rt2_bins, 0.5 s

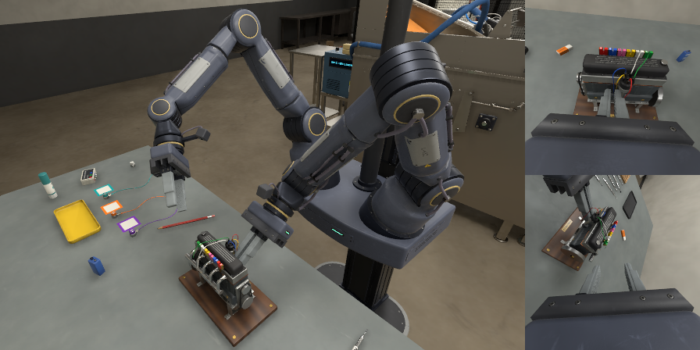R 553 -96 1064, 31 72 -62, 47 44 76, 44. L 483 35 955, 82 3 -58, 4 -100 0, 6. Base. Camera 711 436 1461, -50 -68 -54, -79 61 -3

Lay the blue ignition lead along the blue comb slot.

0 127 128 128 128 128 128 150 130 129 128 128 128 128 255 128 128 128
